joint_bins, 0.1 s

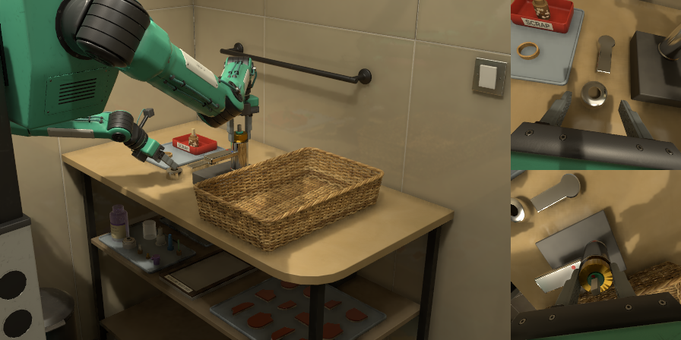R joints 55 -9 -49 46 33 -93 148, 689 61 147, 0 0 -100, 96 -29 0, 46. L joints 3 37 -39 109 -4 -53 -128, 534 231 60, 71 -4 -71, -5 -100 1, 76. Torso joints 815. Base. Camera -595 -1286 771, 66 66 -37, 71 -71 0

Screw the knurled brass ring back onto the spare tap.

128 128 128 128 128 128 128 82 128 128 128 128 128 128 128 176 128 128 128 128
